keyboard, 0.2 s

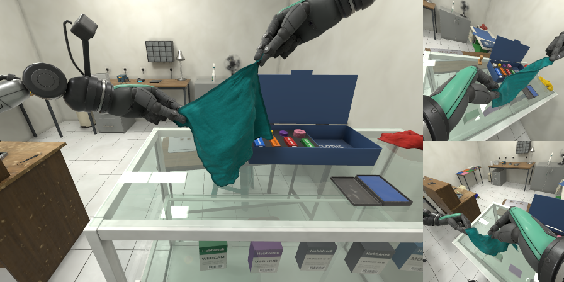R 92 25 398, -66 72 -20, -30 -1 95, 0, tips 7 45 124, 18 44 123, 6 45 63, -10 43 56, -22 42 51. L -66 142 384, 86 49 -12, -13 -2 -99, 0, tips 15 -40 125, 24 -50 125, 7 -50 127, -10 -43 56, -22 -42 51. Base. Head 0 23. Camera 368, 0 46 89, 100 0 0

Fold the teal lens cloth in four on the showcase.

R> a2 f11 w6 e4 L> a15 r12 w8 q1 j3
